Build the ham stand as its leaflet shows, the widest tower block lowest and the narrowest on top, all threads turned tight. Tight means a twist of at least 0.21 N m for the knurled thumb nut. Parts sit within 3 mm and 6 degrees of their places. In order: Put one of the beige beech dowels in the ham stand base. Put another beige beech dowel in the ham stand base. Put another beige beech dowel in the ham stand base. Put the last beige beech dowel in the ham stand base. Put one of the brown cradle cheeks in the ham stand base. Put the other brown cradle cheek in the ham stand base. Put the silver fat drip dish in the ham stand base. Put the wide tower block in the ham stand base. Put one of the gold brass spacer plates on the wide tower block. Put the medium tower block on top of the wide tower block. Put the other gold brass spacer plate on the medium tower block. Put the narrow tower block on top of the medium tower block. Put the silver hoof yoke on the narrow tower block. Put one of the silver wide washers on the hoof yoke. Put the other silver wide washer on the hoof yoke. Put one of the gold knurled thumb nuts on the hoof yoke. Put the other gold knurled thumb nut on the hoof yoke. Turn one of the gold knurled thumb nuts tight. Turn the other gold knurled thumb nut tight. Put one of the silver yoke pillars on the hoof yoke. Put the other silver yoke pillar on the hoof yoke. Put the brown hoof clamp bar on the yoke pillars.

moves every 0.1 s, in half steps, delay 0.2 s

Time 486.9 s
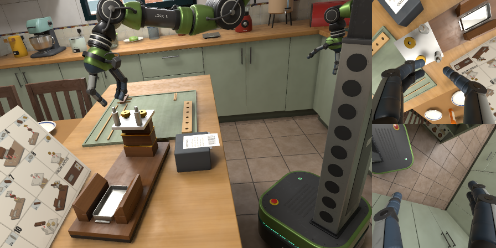C529 R661609576475591534446458573126t500425646i512574647m488574647e713518507 L435569432503600501431503428035t500527645i512474647m488474646e527523472

L498496674502544501500
L501498677501546503500
L503502678501546503500
L506504677499546502500
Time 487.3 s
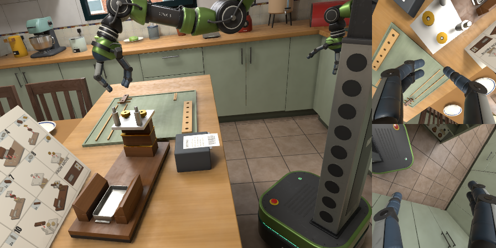C529 R661609576475591534446458573126t500425646i512574647m488574647e713518507 L435568456502600501417502444036t500527645i512473647m488473646e531529481

L508506676502546501500
L508506676502546501500
L511508676502546501500
L513508677501546503500
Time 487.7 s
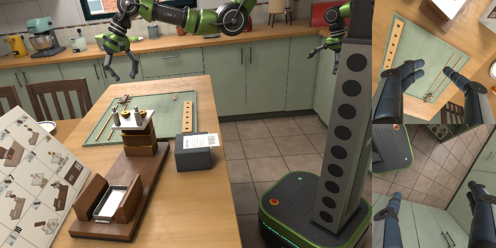C529 R661609576475591534446458573126t500425646i512574647m488574647e713518507 L436568483501600500406501465036t500527645i512473647m488473646e535532490

L515508669501544503500
L515506655501540503500
L515506626502532501500
L513504595502524501500
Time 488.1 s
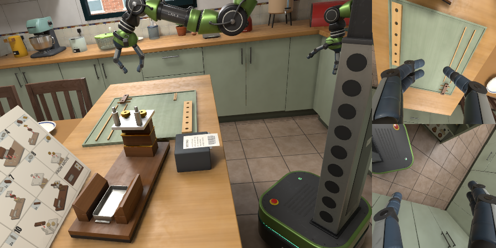C529 R661609576475591534446458573126t500425646i512574647m488574647e714518507 L437570509500600500401500489036t500527645i512473647m488473646e538534499

L508502558502516501500
hold
L503498511
hold
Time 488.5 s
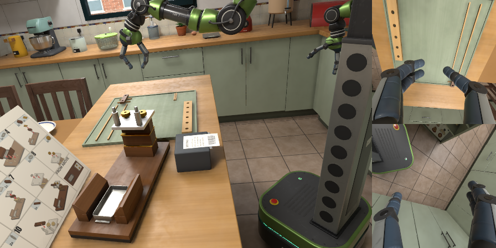C529 R661609577475591534446458573126t500425646i512574647m488574647e713518507 L439571524500600500400500502036t500527645i512473647m488473646e538534504

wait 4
L504498497
hold
hold
B503500500
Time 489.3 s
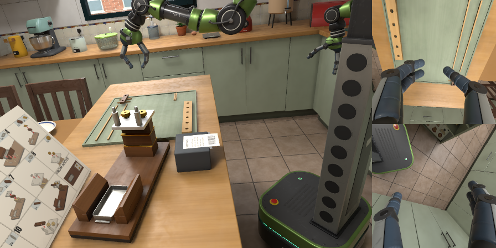C529 R661609576475591534446458573126t500425646i512574647m488574647e713518507 L439571525500600500400500503036t500527645i512473647m488473646e539534504

B510500500
B521499500
B533499499
B543498499
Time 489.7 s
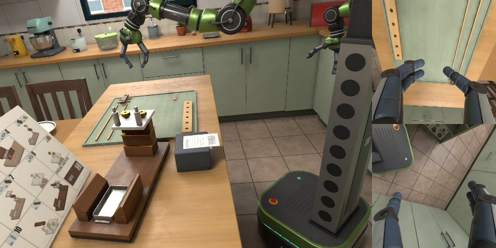C529 R660609578475591534446458573126t500425646i512574647m488574647e713518508 L438570525500600501400500503036t500527645i512473647m488473646e538534505

B551498499
B557498499
B561499499
B561498499
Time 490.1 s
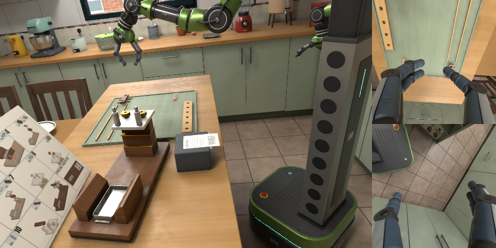C529 R649609593475591534446458573126t500425646i512574647m488574647e703518522 L427571541500600500400500503036t500527645i512473647m488473646e528534519

B559498499
B555498499
B549499499
B540498500
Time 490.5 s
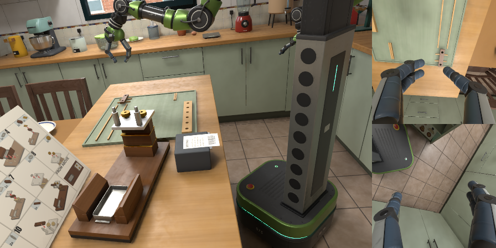C529 R633609613475591534446458573126t500425646i512574647m488574647e688518541 L411571562500600500400500503036t500527645i512473647m488473646e513534539

B530499500
B519499500
hold
hold
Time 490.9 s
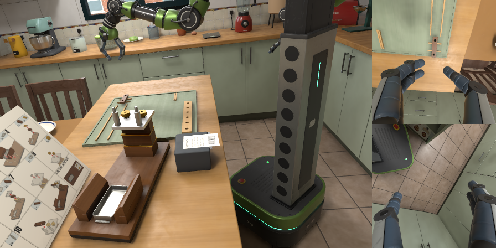C529 R625609625476591534446458574126t500425646i512574647m488574647e677517554 L402571574500600500400500503036t500527645i512473647m488473646e503534552

hold
hold
hold
hold
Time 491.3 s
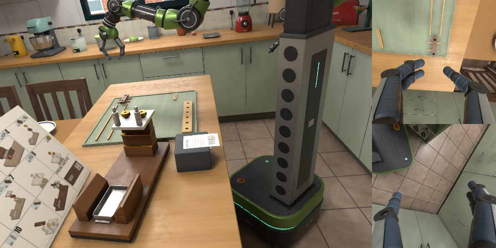C529 R625609625475591534447458573126t500425646i512574647m488574647e676517556 L402570574500600501400500503036t500527645i512473647m488473646e502534554

hold
hold
hold
hold
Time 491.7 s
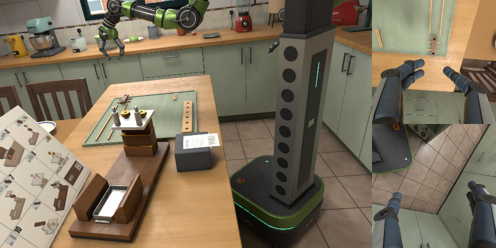C529 R624609626475591534447458573126t500425646i512574647m488574647e676518556 L401571576500600500400500503036t500527645i512473647m488473646e501534554

L506516494
L506538492
L505576491
L505608491500498500500
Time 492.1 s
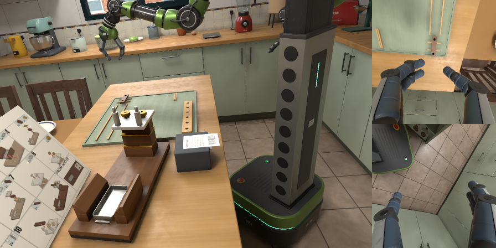C529 R624609626475591534447458573126t500425646i512574647m488574647e676518556 L402572575500600500400500503036t500527645i512473647m488473646e501534554

L504636493
L506652494
L505654496
L505644498
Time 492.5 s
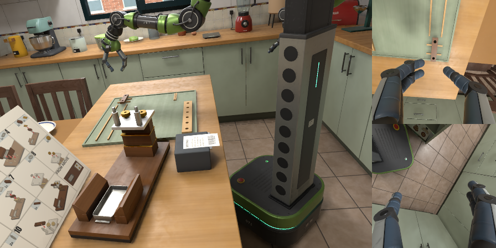C529 R624609626475591534447458573126t500425646i512574647m488574647e676518556 L402588574501600500400501503036t500527645i512473647m488473646e503535553

L504618500
L504588500t500501501
L504554500
L504528500
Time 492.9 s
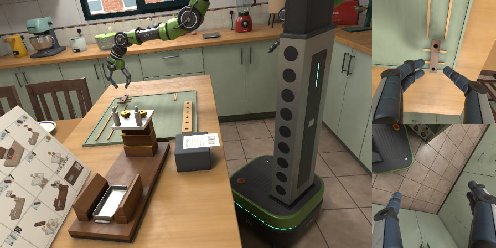C529 R624609626475591534447458573126t500425646i512574647m488574647e676518556 L402609573501600500400501502036t500527645i512473647m488473646e502534553

hold
hold
hold
hold
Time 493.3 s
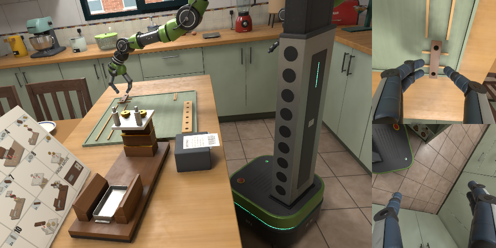C529 R624609626475591534447458573126t500425646i512574647m488574647e676518556 L402615573500600500400500502037t500528646i512473647m488473646e500533554

L500510500
L499522502
L499536502497500501500
L499544502
L501546503
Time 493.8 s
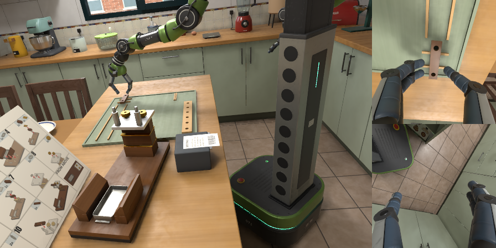C529 R624609626475591534447458573126t500425646i512574647m488574647e676518556 L402615573500600500400500502037t500528646i512473647m488473646e500533554

L500540500
L502528501
hold
hold
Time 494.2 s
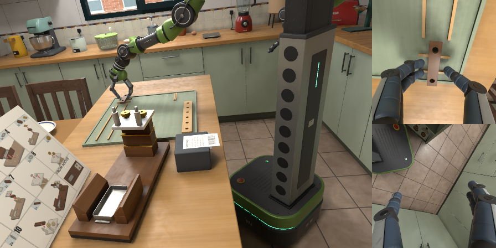C529 R624609626475591534447458573126t500425646i512574647m488574647e676518556 L402622574500600499400500502037t500528646i512473647m488473646e495530555

hold
hold
hold
Lt500494500i500505500m500504500
hold
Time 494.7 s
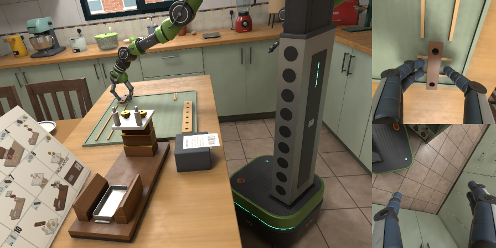C529 R624609626475591534447458573126t500425646i512574647m488574647e676518556 L402625574500600499400500502037t500528646i512473647m488473646e494528556

Lt500494500i500505500m500504500
Lt500494500i500505500m500504500
Lt500494500i500505500m500504500
Lt500494500i500505500m500504500
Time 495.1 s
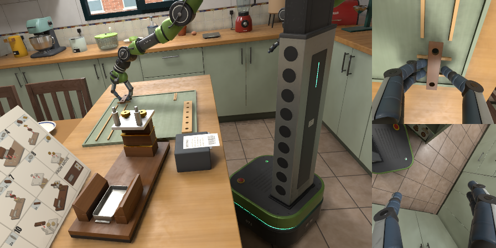C529 R624609626475591534447458573126t500425646i512574647m488574647e676518556 L402625574500600499400500502027t500522646i512478647m488477646e494528556

Lt500499499i500501500m500504500
L503498499t500497499i500502500m500501500
Lt500492497i500506498m500504499
Lt500487495i500510497m500508497
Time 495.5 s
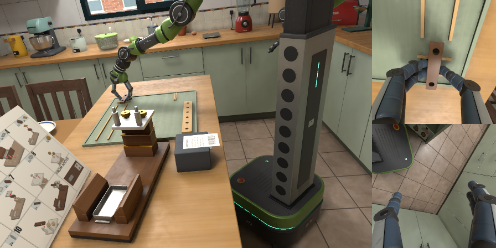C529 R624609626475591534447458573126t500425646i512574647m488574647e676518556 L402625574500600499400500502021t500519646i512480647m488480647e494528556

Lt500486494i500511496m500510496
hold
Li500512496m500510497
Lt500488496
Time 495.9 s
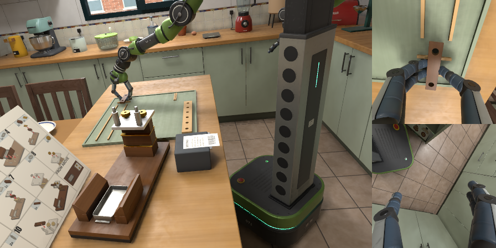C529 R624609626475591534447458573126t500425646i512574647m488574647e676518556 L402625574500600499400500502019t500516645i512481647m488480646e494528556

hold
hold
L503478499
L504454497
L506416489500498500500
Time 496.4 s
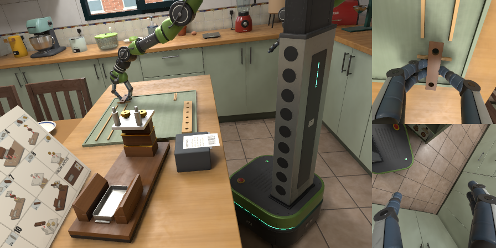C529 R624609626475591534447458573126t500425646i512574647m488574647e676518556 L402625574500600499400500502019t500517645i512481647m488480646e494528556

L510386476500494500500
L517364455500488500500
L526356430500480500500
L535360405500474500500
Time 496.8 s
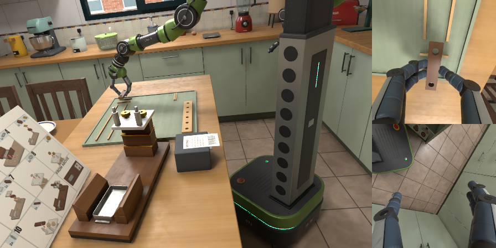C529 R624609626475591534447458573126t500425646i512574647m488574647e676518556 L402616572500600499400500501019t500517645i512481647m488480646e500533554

L540372386501468498500
L544386370501464498500
L548400358501460498500
L548412349500458500500
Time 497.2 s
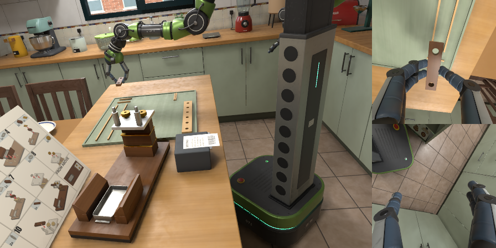C529 R624609626475591534447458573126t500425646i512574647m488574647e676518556 L406595560499600499401499490019t500517645i512481647m488480646e509538549

L551424344498456499500
L551432339498456499500
L552440338498454499500
L551448335500454500500
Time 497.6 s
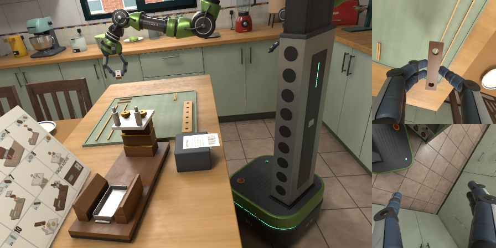C529 R624609626475591534447458573126t500425646i512574647m488574647e676518556 L412581538499600500405499470019t500517645i512481647m488480646e514541543

L552454333500454500500
L553460331500454500500
L553464331498454499500
L555468332498452499500
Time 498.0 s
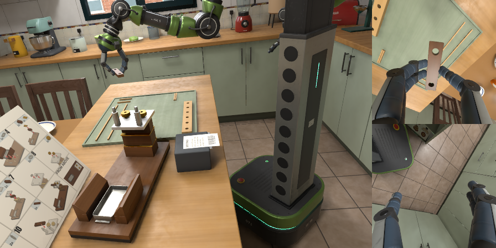C529 R624609626475591534447458573126t500425646i512574647m488574647e676518556 L418573517499600500413499451019t500517645i512481647m488480646e516542537

L553472331498452499500
L555476332498452499500
L555482332498454499500
L553484331498454499500
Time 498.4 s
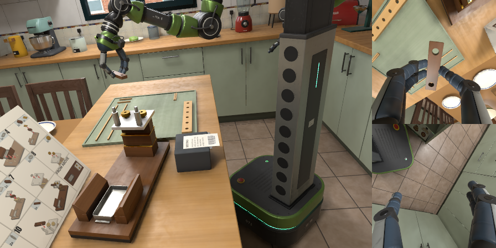C529 R624609626475591534447458573126t500425646i512574647m488574647e676518556 L426568488499600500430500429019t500517645i512481647m488480646e515540529

L554488330498454499500
L554492330500452500500
L555496332500452500500
L553502340499454502500
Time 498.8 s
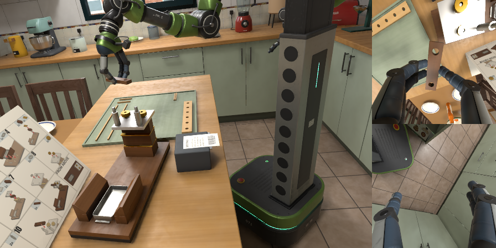C529 R624609626475591534447458573126t500425646i512574647m488574647e676518556 L434565462500600500449500414019t500517645i512481647m488480646e513537520

L549506352497460501500
L540514381497468501500
L530516414498476499500
L517514450
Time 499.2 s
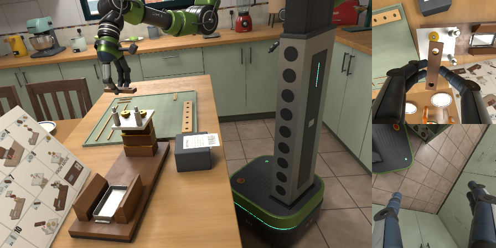C529 R624609625475591534447458573126t500425646i512574647m488574647e676518556 L441566437499600501471500404019t500517645i512481647m488480646e510532508

L510506476498492499500
L504502493
hold
hold
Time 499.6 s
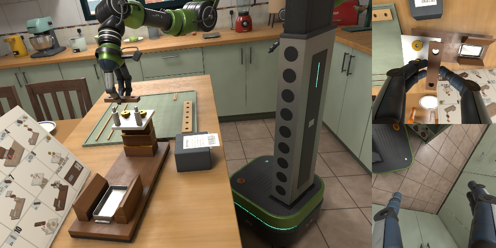C529 R624609625475591534447458573126t500425646i512574647m488574647e676518556 L445568425500600500481500402019t500517645i512481647m488480646e508529502

L501498503
hold
hold
L500498504t500489496i500512495m500511496
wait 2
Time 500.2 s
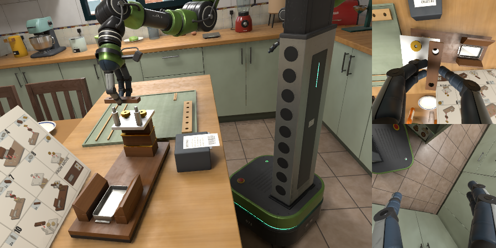C529 R624609625475591534447458573126t500425646i512574647m488574647e676518556 L445568425500600500482500402019t500517645i512481647m488480646e508529502

L501504503503498499500
L500508500505496498500
L500516500505494498500
L500522500
